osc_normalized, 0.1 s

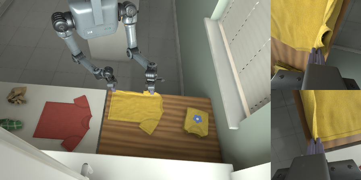R 387 -4 839, 18 11 -98, 89 -45 11, 5. L 546 268 893, 19 11 -98, -89 45 -12, 4. Base. Camera 1164 -182 2093, -48 23 -84, 36 93 5

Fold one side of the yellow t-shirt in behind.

[0.017, -0.007, -0.010, 0.000, 0.000, 0.000, 0.86, 0.050, -0.028, -0.030, -0.009, 0.014, 0.001, 1.00, 0.000, 0.000, 0.000]
